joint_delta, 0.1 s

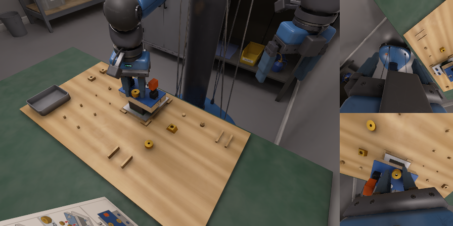R joints 21 -3 97 0 -94 168, 396 -335 106, 0 0 -100, -14 -99 0, 33. L joints -24 12 96 0 -108 24, 468 40 202, 0 0 -100, 0 -100 0, 94. Torso joints 845. Base. Camera 823 -280 481, -66 8 -74, 10 99 2

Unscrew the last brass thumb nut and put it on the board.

R500500500500500500467 B500500500
